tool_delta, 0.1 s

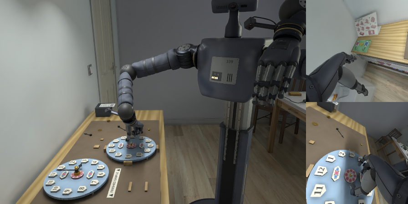R -122 522 1016, -8 100 3, 35 0 94, 41, tips 15 8 117, 15 85 118, 6 43 74, -10 40 66, -22 39 59. L 274 151 513, 0 100 0, 66 0 75, 96, tips 15 12 123, 21 -106 124, 4 -106 125, -12 -107 122, -28 -104 102. Base. Camera 607, -1 30 95, 100 2 0

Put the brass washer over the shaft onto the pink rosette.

R502500488497500532499t500501500i500500500m500500499r500501499l500500500 L500500500 B500500500
